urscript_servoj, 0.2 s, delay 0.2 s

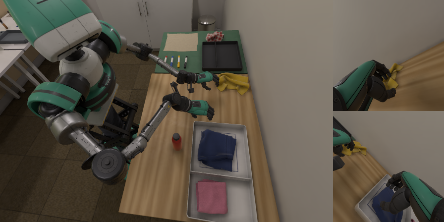R joints 86 38 -90 106 39 -61 65, 562 -34 178, 17 5 -98, 95 27 17, 45, tips 15 17 125, 21 76 125, 4 76 126, -12 77 122, -27 79 109. L joints 36 39 -48 97 -17 -61 77, 628 237 89, 49 15 -86, -82 -27 -51, 34, tips 15 -22 124, 21 -71 125, 4 -71 126, -13 -72 122, -28 -74 109. Torso joints 252. Base. Camera 530 -493 876, -17 55 -82, 98 15 -10
servoj([1.5091, 0.6708, -1.5653, 1.8586, 0.6811, -1.0622, 1.1339]) # right
rq_move(136) # right
set_thumb([0.015, 0.017, 0.125]) # right
set_index([0.021, 0.076, 0.125]) # right
set_middle([0.004, 0.076, 0.126]) # right
set_ring([-0.012, 0.077, 0.122]) # right
set_little([-0.027, 0.079, 0.109]) # right
servoj([0.6364, 0.6885, -0.8410, 1.6934, -0.2918, -1.0634, 1.3458]) # left
rq_move(164) # left
set_thumb([0.015, -0.022, 0.124]) # left
set_index([0.021, -0.071, 0.125]) # left
set_middle([0.004, -0.071, 0.126]) # left
set_ring([-0.013, -0.072, 0.122]) # left
set_little([-0.028, -0.074, 0.109]) # left
set_torso([0.252])
set_base([0.000, 0.000, 0.0000])

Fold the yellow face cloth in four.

servoj([1.4696, 0.5913, -1.5737, 1.8285, 0.6019, -1.0685, 1.1805]) # right
set_thumb([0.015, 0.016, 0.124]) # right
servoj([0.6289, 0.6257, -0.8523, 1.6179, -0.4228, -1.0753, 1.4265]) # left
rq_move(165) # left
set_ring([-0.013, -0.073, 0.122]) # left
set_little([-0.028, -0.075, 0.109]) # left
set_base([0.000, 0.000, 0.0001])
